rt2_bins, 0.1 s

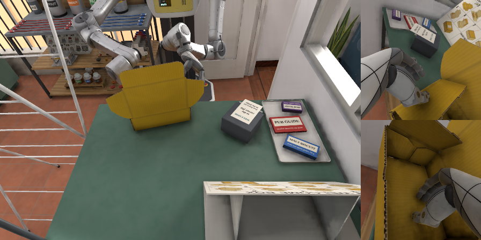R 751 -78 19, 4 -1 -100, 38 93 1, 31, tips 15 27 134, 25 74 135, 7 75 136, -12 76 132. L 699 80 109, 76 -34 -56, -19 -93 32, 36, tips 15 -28 134, 25 -79 136, 6 -79 135, -11 -80 131. Base. Camera 1401 107 690, -66 -7 -75, -3 100 -7

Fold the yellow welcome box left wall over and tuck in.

0 128 128 128 128 128 128 172 127 128 129 128 128 128 128 128 128 128 128 128 128 128 128 128 128 128 140 128 129 128 128 128 128 128 128 128 128 128 128 128 128 128
